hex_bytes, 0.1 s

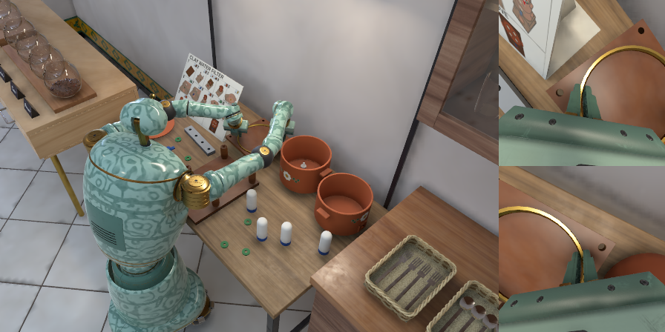R 138 1354 1484, 2 99 15, 98 1 -21, 8. L -69 1352 1525, 9 91 40, 98 0 -21, 7. Base. Camera 1429, -1 72 70, 100 1 0

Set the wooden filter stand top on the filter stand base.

7DF7C17258077E47F8FF58187C071E8027DF7FCFEF800800800
